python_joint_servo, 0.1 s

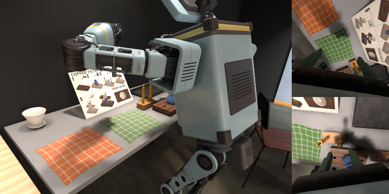R joints 122 22 -105 98 -79 78 -136, 468 -63 216, 1 1 -100, 49 -87 0, 50. L joints 115 59 -78 119 -79 104 -59, 403 278 307, 0 0 -100, 87 -50 0, 110. Torso joints 467. Base. Camera -418 752 531, 71 -61 -36, -64 -77 4
right.servo_j([2.136, 0.377, -1.824, 1.713, -1.375, 1.370, -2.367])
right.gripper.move(0.050)
left.servo_j([2.004, 1.037, -1.353, 2.074, -1.370, 1.813, -1.029])
left.gripper.move(0.110)
torso.move(0.467)
base.move(0.000, 0.000, 0.000)

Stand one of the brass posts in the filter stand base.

right.servo_j([2.079, 0.361, -1.847, 1.678, -1.415, 1.334, -2.381])
